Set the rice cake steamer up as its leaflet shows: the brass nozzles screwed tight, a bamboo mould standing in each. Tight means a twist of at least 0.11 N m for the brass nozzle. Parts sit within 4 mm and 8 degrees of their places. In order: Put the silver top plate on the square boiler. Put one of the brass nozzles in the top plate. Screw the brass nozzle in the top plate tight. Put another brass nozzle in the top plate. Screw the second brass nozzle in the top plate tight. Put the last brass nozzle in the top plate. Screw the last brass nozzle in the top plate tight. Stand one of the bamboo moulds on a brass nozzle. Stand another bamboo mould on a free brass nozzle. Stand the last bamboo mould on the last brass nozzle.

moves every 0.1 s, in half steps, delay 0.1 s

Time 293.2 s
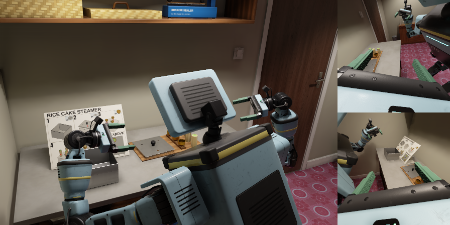C522 R584616555403526497488466593110e656677553 L463628505584516552543539419110e430680431

hold
R500494500 L500494500
R502480499e493484507 L502480499e498476494
R502464499e487470509 L502462499501500502500e499458491
R502452499501500502500e491456509 L500450497e500448493
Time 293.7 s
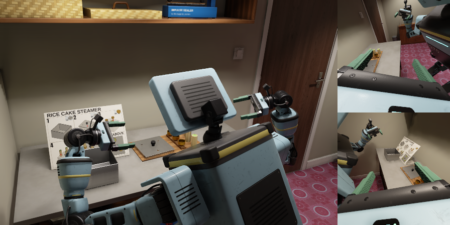C522 R584613554403526497488466593110e655675554 L463624505584516552543539419110e430678431

R500448500e496450508 L500448500e498448497
R500452500e497454507 L500454500e499450496
R500460500e495460503 L498460501e503456493
R498470501e490472500 L498472501e506464491
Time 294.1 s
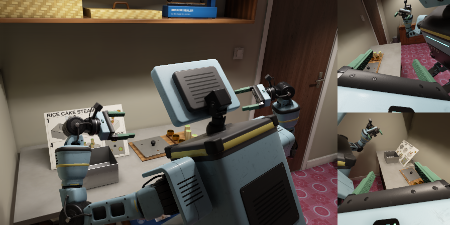C522 R584602554403525497488465593110e654665556 L463613505584516552543540419110e429666430

R497486502499500498500e489484498 L498486501499500498500e507476490
Re492496499 L498500501e504492492
hold
hold
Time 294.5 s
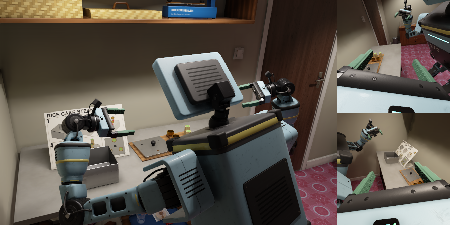C522 R583599555403526497488466593110e652661556 L463611505584516552543539419110e431661428

hold
hold
B501499499
B502496496
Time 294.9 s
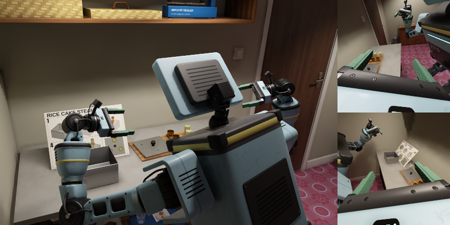C522 R584599555403526497488466593110e652661556 L463611505584516552543539419110e431661428

B504491493
B506487489
B507483486
B509479482
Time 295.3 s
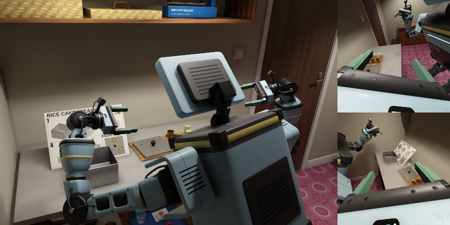C522 R588599558403526499490466593110e656661557 L466611512585516550541539418110e432661434

B511475480
B512472477
B513470475
B514467472
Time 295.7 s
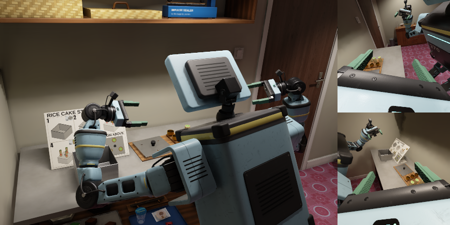C522 R599599566404526505495466594110e668661562 L475611527588516545536539415110e437661453

B515465471
B515464470
B516463469
B516462469
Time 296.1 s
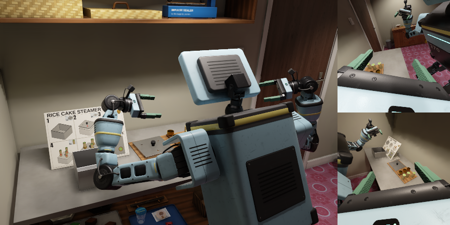C522 R621599579405526515505466594110e686661567 L493611552592516536527539412110e446661479

B516462469
B516463469
B515464470
B515466471
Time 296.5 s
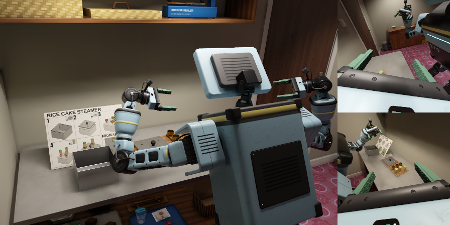C522 R642599589406526524514466593110e705661570 L512611574595516527519539410110e458661506

B514468473
B513470475
B511473478
B510477480
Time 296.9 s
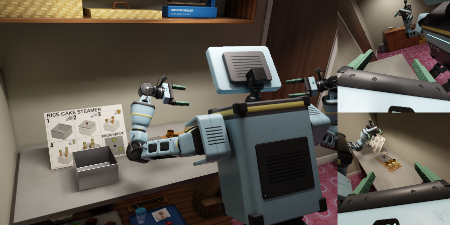C522 R660599595409526531521466591110e723661572 L530611591597516519511539409110e471661528

B509480483
L497500500 B507484487
B505488490
B504492494
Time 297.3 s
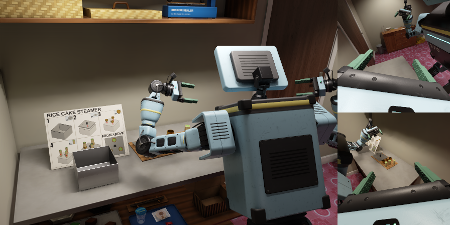C522 R672599598410526535526466590110e734661572 L541611601598516514507539408110e480661542

B502497497
hold
hold
hold
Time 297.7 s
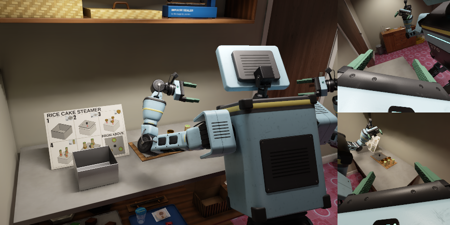C522 R673599599410526536526466590110e736661572 L543611603598516513506539408110e482661545

hold
hold
hold
hold
L476524505496494508500
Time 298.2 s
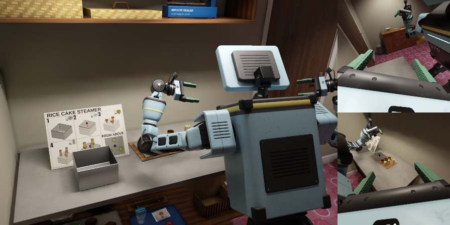C522 R673599599410526536526466590110e736661572 L543611602598516514506539408110e482661545

L452550512489486515500
L434570515485482520500
L427578515485480523500
L424582517483478524500
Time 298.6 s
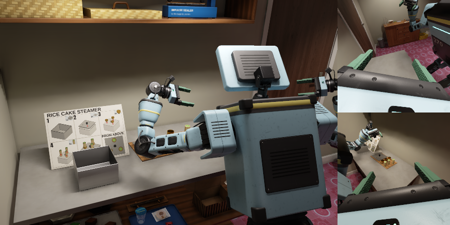C522 R673599599410526536526466590110e736661572 L536618604595524519510535407110e478660539

L424580517480476524500
L426578516479476522500
L426578516481476521500
L424576514481474521500
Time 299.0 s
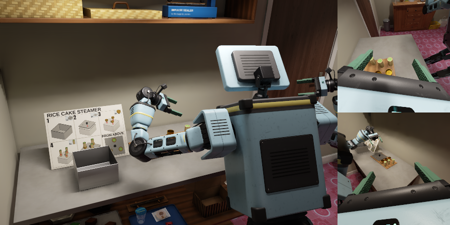C522 R673599599410526536526466590110e736661572 L517638608584545531523523405110e473658529

L424576514478474521500
L426574513479474519500
L427574515479474519500
L426576513478474518500
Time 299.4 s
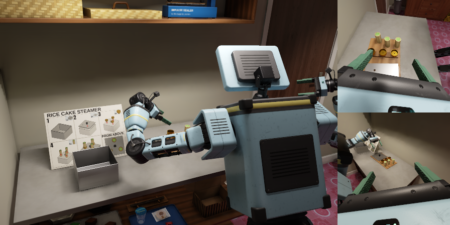C522 R673599599410526536526466590110e736661572 L501655612569562537538513408110e471656523

L429576511479474515500
L434578510479472515500
L443576509479474515500
L462566505484480512500
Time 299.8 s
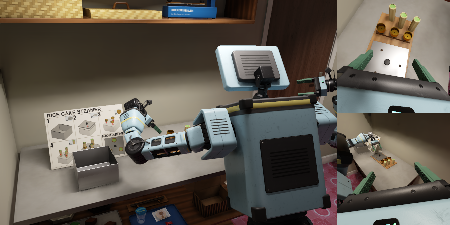C522 R673599599410526536526466590110e736661572 L485672614553576538555503417110e470655522

L481552504490488507500
L494530502496494505500
hold
L500500500500500500500
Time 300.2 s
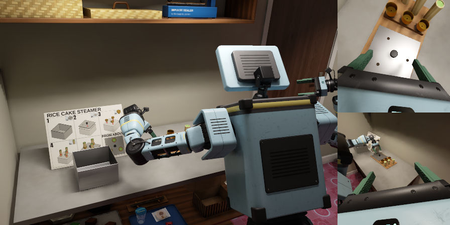C522 R673599599410526536526466590110e736661572 L479683615544582536564500423110e471656522

hold
hold
hold
Le494486495
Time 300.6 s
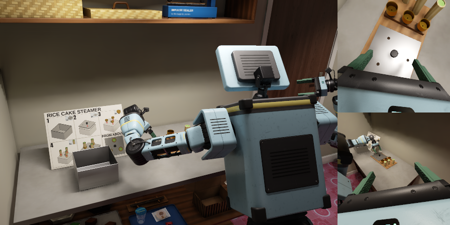C522 R673599599410526536526466590110e736661572 L479683615544582536564500423110e471656522

Le486470490
Le485464489
Le487466489
Le489466491
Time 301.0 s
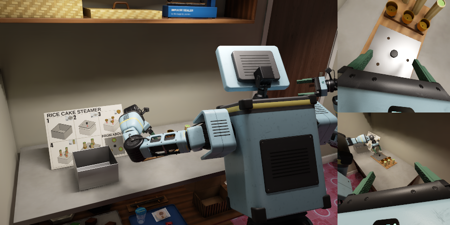C522 R673599599410526536526466590110e736661572 L480683615544582536564500423110e469651520

Le490468493
Le491468494
Le493470497
Le495472496
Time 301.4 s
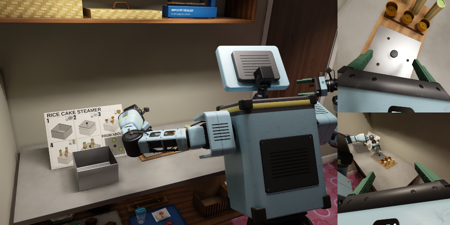C522 R673599599410526536526466590110e736661572 L480683615544582536564500423110e466644519

Le495474496
Le495474496
Le496474498
Le497476500
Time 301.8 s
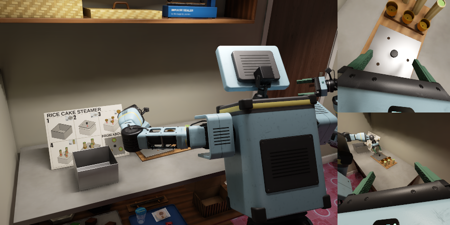C522 R673599599410526536526466590110e736661572 L480683615544582536564500423110e465638519

L499500498e497476500
Le497476500
Le498478504
hold
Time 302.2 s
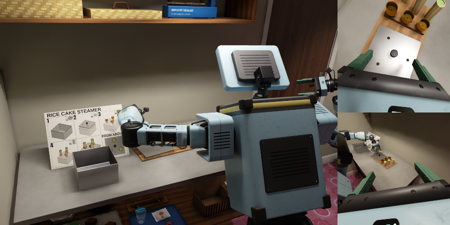C522 R673599599410526536526466590110e736661572 L479683615544582536564500423110e465632519

hold
hold
L509524506500500500460
L519546509500500500460
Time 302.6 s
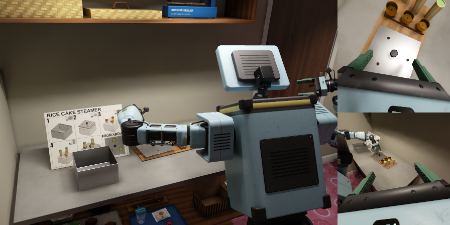C522 R673599599410526536526466590110e736661572 L480683615544582537564500423110e464631519

L523554511500500500460
L521552512502500499463
L518546512
L513536511e504506512
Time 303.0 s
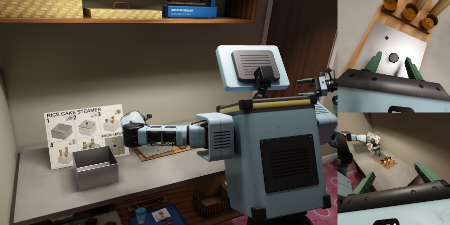C522 R673599599410526536526466590110e736661572 L484695618545581537563500423058e465635522

L507520507
hold
hold
L499500498500500500460
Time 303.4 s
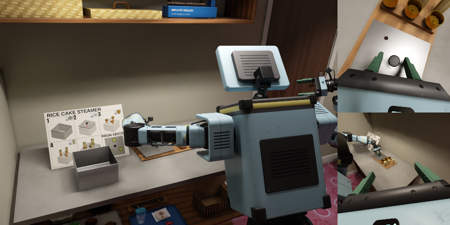C522 R673599599410526536526466590110e736661572 L486699619545581537564500423056e466636524

L500500500500500500460
L500500500500500500460
L500500500500500500462
hold
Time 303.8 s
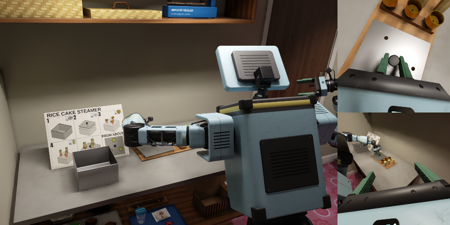C522 R673599599410526536526466590110e736661572 L486699619545581537564500423028e466636524

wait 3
L500476500500492500500
L498452501500484500500
L498432504500476500500
L497430502500468500500
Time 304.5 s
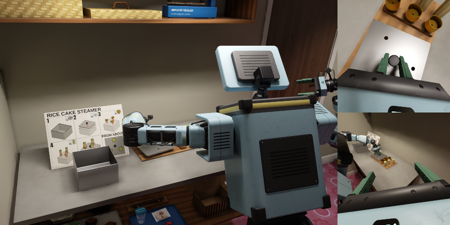C522 R673599599410526536526466590110e736661572 L485694619542582539568500427027e465634522

L495430503502466499500
L495434503502466499500
L494434502500464500500
L494432502500464500500
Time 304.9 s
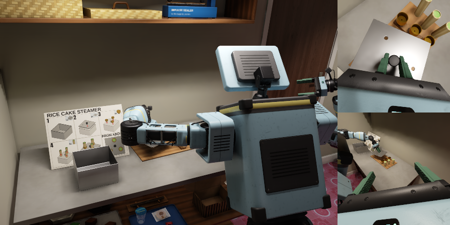C522 R673599599410526536526466590110e736661572 L484680620531582549585500447027e464629516

L493432500500464500500
L492434499500464500500
L492436499502464499500
L490436497502466499500e499476496
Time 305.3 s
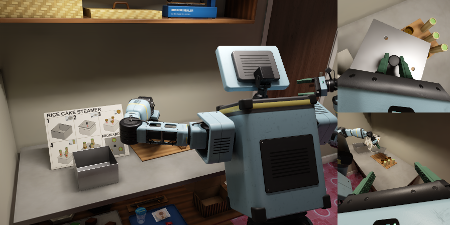C522 R673599599410526536526466590110e736661572 L483666620516582555596500472027e464625513

L489434495500464500500
L488432494500464500500
L487436492500464500500
L484438492500464500500
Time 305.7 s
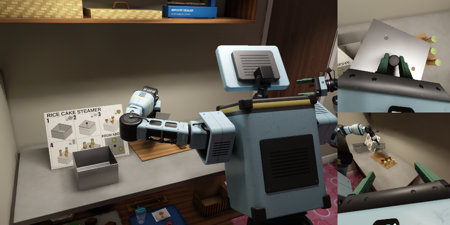C522 R673599599410526536526466590110e736661572 L480652619500582558600500500027e464621513

L483436490500464500500
L481436487500466500500
L478438483501466502500
L473442480501464502500
